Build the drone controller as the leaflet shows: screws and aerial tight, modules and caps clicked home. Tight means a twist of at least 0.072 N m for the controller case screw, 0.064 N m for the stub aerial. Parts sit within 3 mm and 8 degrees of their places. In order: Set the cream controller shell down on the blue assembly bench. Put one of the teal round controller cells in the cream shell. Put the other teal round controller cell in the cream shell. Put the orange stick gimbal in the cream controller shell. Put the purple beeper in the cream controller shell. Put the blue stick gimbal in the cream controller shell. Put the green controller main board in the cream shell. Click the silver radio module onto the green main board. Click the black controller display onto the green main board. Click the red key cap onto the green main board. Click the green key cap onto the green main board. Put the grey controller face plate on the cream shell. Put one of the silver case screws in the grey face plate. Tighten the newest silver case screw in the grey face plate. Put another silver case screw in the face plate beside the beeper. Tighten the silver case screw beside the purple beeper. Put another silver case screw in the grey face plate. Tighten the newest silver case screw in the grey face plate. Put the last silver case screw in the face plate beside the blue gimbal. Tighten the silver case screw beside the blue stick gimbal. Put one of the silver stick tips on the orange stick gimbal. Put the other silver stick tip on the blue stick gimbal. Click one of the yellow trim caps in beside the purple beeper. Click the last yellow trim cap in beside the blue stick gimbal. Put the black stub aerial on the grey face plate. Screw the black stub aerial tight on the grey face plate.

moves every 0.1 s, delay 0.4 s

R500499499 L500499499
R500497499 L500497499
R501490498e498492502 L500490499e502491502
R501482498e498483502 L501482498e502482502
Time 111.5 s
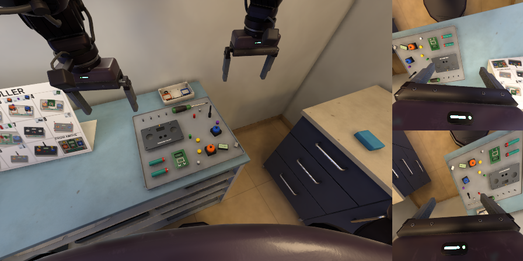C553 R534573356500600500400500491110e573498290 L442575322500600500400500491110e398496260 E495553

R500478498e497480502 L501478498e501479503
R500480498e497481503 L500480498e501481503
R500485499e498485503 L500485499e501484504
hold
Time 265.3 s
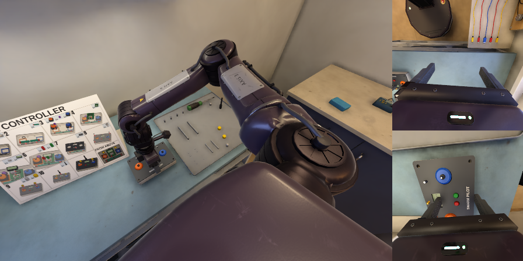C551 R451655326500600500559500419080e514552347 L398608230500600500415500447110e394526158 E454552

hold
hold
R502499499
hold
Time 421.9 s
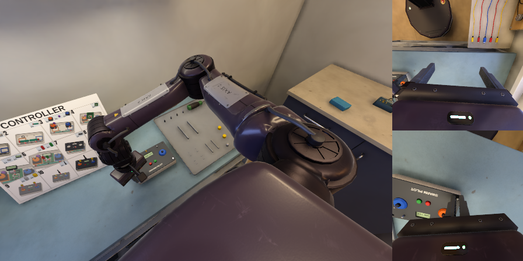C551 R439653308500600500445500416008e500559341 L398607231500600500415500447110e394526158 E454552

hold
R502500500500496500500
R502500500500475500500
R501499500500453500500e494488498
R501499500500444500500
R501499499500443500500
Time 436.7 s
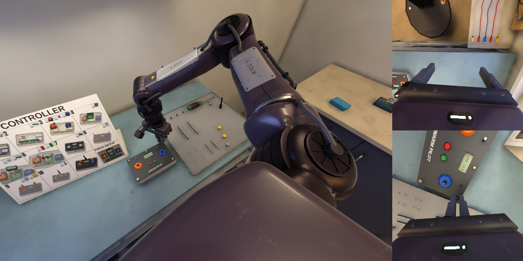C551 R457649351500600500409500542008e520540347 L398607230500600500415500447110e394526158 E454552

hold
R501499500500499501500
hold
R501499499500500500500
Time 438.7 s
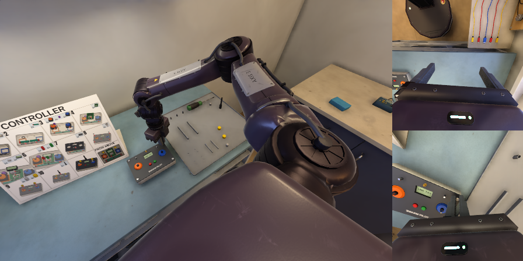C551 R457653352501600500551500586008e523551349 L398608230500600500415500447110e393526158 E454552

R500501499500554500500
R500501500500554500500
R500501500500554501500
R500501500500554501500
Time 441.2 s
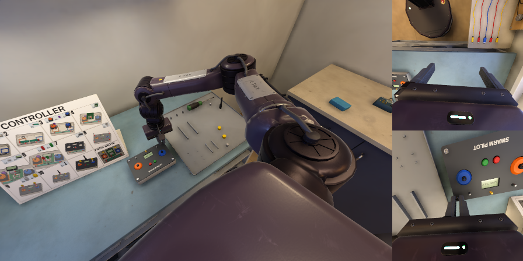C551 R457653352499600500412499453008e527561349 L398608230500600500415500447110e394526158 E454552

R501498500500448499500e492489501
R501499499500444500500
R501498499500443500500
R501498499500442500500
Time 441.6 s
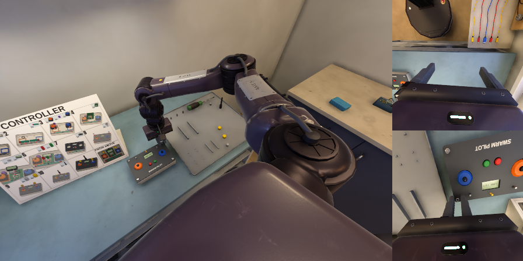C551 R457653352499600500416499446014e527561348 L398608230500600500415500447110e394526158 E454552

R501499500500443500500e494491500
R501500499500443500500
R501499499500443500500
R501498499500443501500e495487500
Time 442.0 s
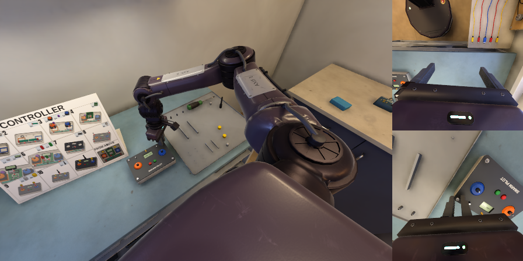C551 R457652352500600500484500401014e526556349 L398607230500600500415500447110e394525158 E454552

R501499500500443501500
R501499500501443500500
R501500500501443500500
R500499499500443500500
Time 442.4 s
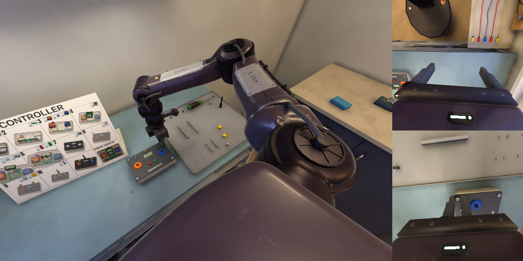C551 R457651352500600500566500425014e524552349 L398606230500600500415500447110e394525158 E454552

R501499499500443500500e492488498
R501499499500443500500
R501499499500443500500
R501499500500443500500e496497499
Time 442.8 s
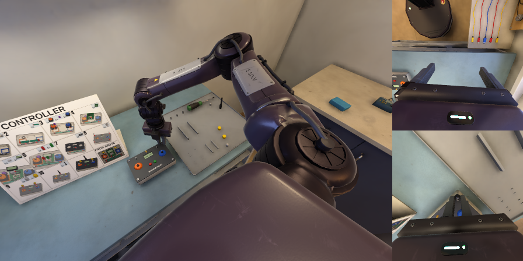C551 R457653352500600500600500503014e523549349 L398608230500600500415500447110e394526158 E454552

R501499500500443500500e499502500
R501500500500443500500
R502500500500443500500e499502500
R501499499500443500500e499503500
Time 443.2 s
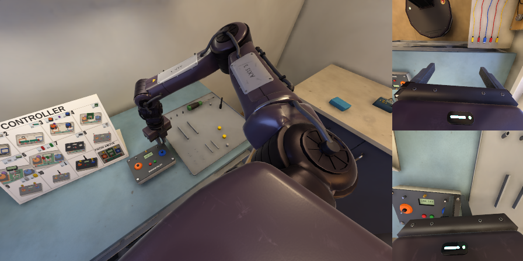C551 R457653352500600500561500579014e520543348 L398608230500600500415500447110e394526158 E454552

R501500499500443500500e498502500
R500499500500443500500
R501500500500456500486
R501500500500479500500
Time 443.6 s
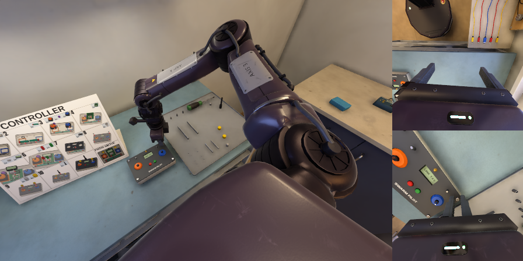C551 R457652352500600500478500598014e520543348 L398607230500600500415500447110e394526158 E454552

hold
hold
hold
hold
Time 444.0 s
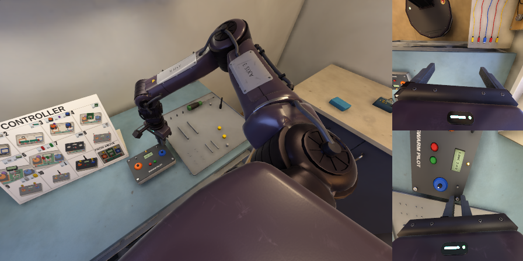C551 R457653352500600500415500553014e519542347 L398608230500600500415500447110e394526158 E454552

R501499499500513500500
R501499499500536501500
R501499499500552501500
R501499499500557500500
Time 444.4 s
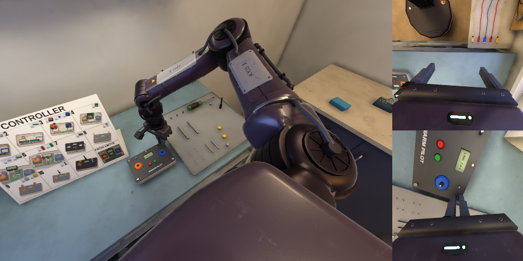C551 R457653352500600500413500549008e519542347 L398608230500600500415500447110e394526158 E454552

R501499499500558500500
R501499499500558500500
R501499499500557501500e502509501 Le500498503
R501500500500557501500
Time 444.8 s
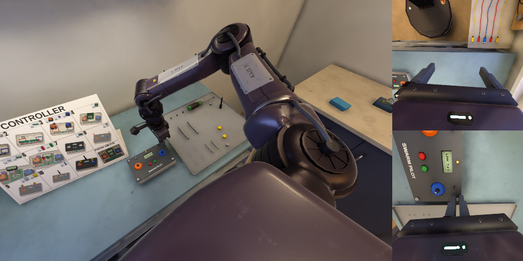C552 R457653352500600500445500583008e521545348 L398608230500600500415500447110e394526158 E454552

R501499500500558500500
R501500500500558500500
R501500500500557500500
R501500500500557500500e501508499
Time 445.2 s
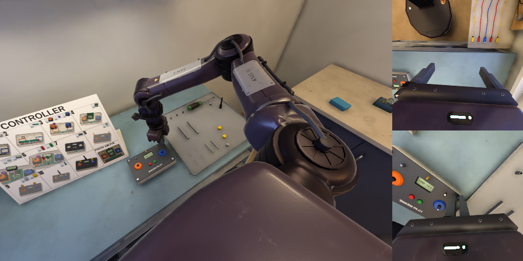C552 R457653352500600500530500595008e524550349 L398607230500600500415500447110e394525158 E454552

R501500500500557500500 Le498500502
R501500499500558500500
R501500499500558500500e501509499
R501500500500558500500
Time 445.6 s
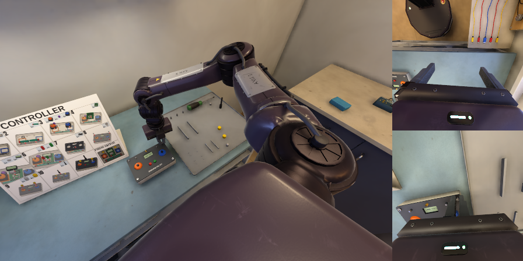C551 R457653352500600500593500537008e525555349 L398607230500600500415500447110e394525158 E454552

R501500500500557500500e498504500
R501500500500557500500e498500500
R501500499500557500500
R501500499500558500500e497499500
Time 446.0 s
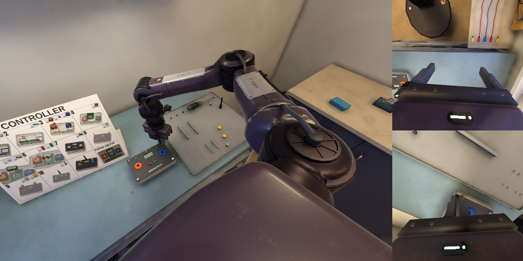C551 R457653352500600500587500451008e526559349 L398608230500600500415500447110e394526158 E454552

R501500499500558501500
R501500499500558500500e499504499
R501500499500557500500e496496500
R501500499500557500500
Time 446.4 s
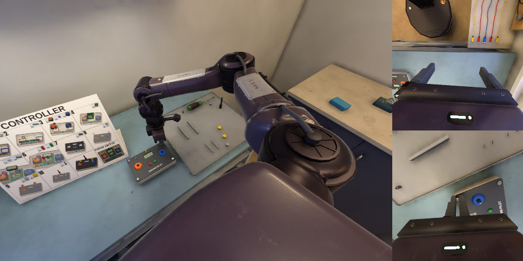C551 R457653352500600500518500402008e527561349 L398608231500600500415500447110e394526158 E454552

R501500499500544500500
R501500499500521500500
hold
hold
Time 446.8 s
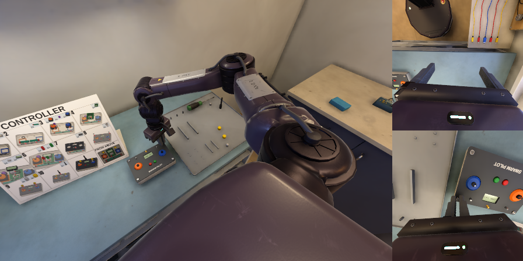C551 R457653352500600500435500424008e526560349 L398607230500600500415500447110e394526158 E454552

R501500499500500500510
R501500499500500500507
hold
hold
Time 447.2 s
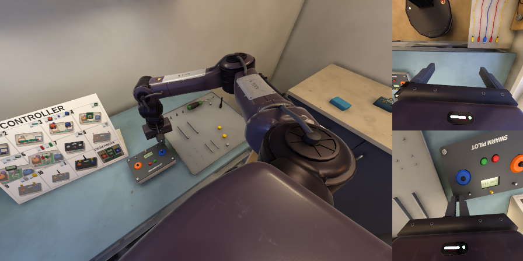C551 R457652352500600500410500456008e527561348 L398607230500600500415500447110e394526158 E454552

R501500500500496501500
R501499500500475501500
R501498500500454500500e496492500
R500498499500445500500
R500499499500442500500e495489500
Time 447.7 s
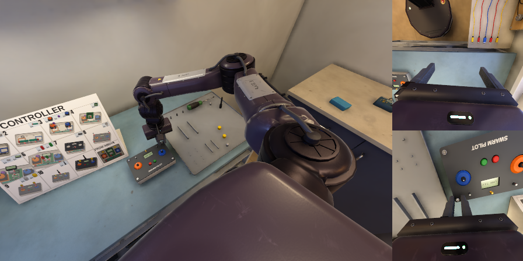C551 R457652352500600500410500456015e527561348 L398607230500600500415500447110e394526158 E454552

R501500499500442500500
R501499500500443500500
R501499500501442500500e495490500
R501498499501442500500
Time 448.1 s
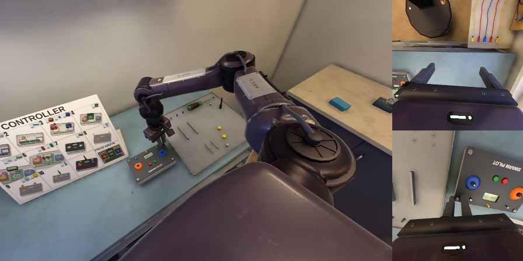C551 R457653352500600500450500414015e526559349 L398608230500600500415500447110e394526158 E454552

R501498499500443500500
R501499499500443500500e494489500
R501500500500442500500
R501499500500442500500
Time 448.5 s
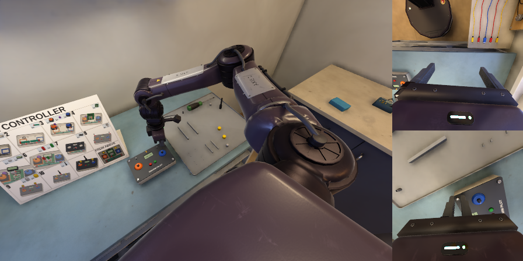C551 R457653352500600500536500407015e525555349 L398608230500600500415500447110e394526158 E454552

R501499499500443500500
R501499499500443500500e492487498
R501499499500442500500
R501499499500442501500
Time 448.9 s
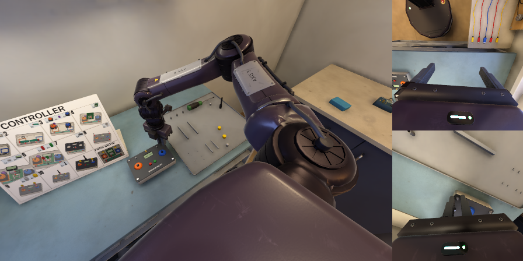C551 R457653352500600500595500469015e523550349 L398607230500600500415500447110e394526158 E454552

R501500500500443501500e496497499
R501500500500443500500e498502500
R501500500500443500500
R501499500500442500500e498502500
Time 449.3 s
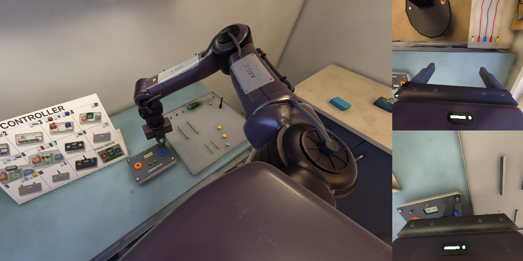C551 R457652352500600500584500554015e521544348 L398607230500600500415500447110e394526158 E454552

R501499499500442500500
R502500499500443500500e499502500
R500499500500443501500e499503500
R501500500500447500486e498503500
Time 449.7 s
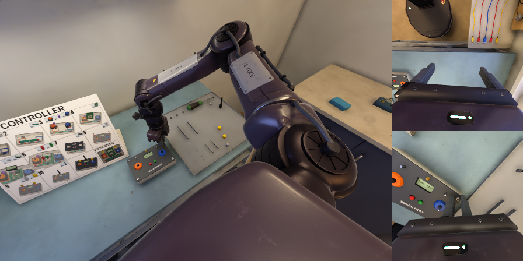C551 R457653352500600500511500599015e520543348 L398607230500600500415500447110e394526158 E454552

R501500500500467500500
R501500499500488500500
hold
hold
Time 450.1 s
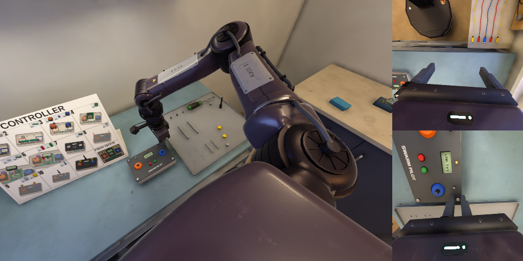C551 R457653352500600500430500572015e521543348 L398607230500600500415500447110e394526158 E454552

hold
R501499500500505500500
R501499500500525500500
R501499500500546500500
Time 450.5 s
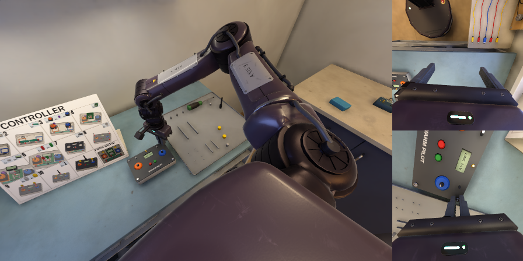C551 R457653352500600500412500548008e520543348 L398607230500600500415500447110e394526158 E454552

R501499499500556500500
R501499499500558500500
R501499499500557500500
R501499499500557500500e501509501
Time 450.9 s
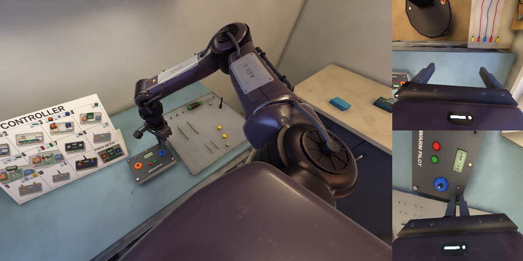C551 R457653352500600500421500562008e521545348 L398607230500600500415500447110e394526158 E454552

R501499499500558500500
R501499499500558500500
R501499499500557500500
R501499499500557500500
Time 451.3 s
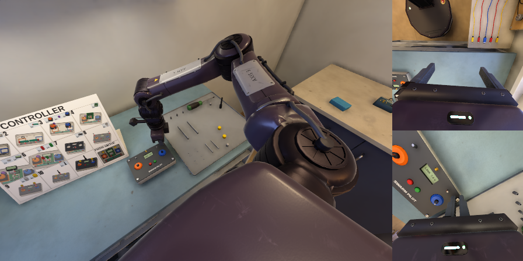C552 R457653352500600500496500600008e523550349 L398607230500600500415500447110e394526158 E454552

R501499499500558500500e499508500
R501499499500558500500 Le499498503
R500499499500557500500
R500500499500557500500
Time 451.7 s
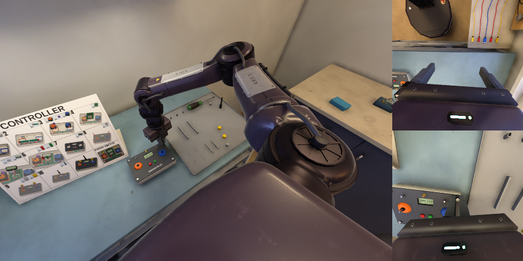C552 R457653352500600500575500566008e525555349 L398607230500600500415500447110e394526158 E454552

R501500499500557500500
R501499499500558500500e499504499
R501499499500558500500e497499500
R501499499500557500500
